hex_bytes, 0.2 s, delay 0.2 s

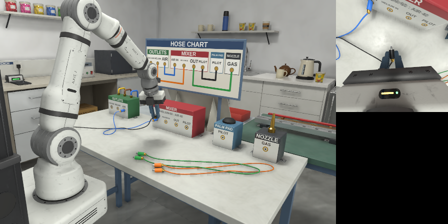R -50 327 1118, 16 96 24, 96 -9 -27, 14. Base. Camera 450, 1 27 96, 100 -2 0

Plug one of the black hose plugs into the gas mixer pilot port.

85D95A9557E984F9AAFFF800800800
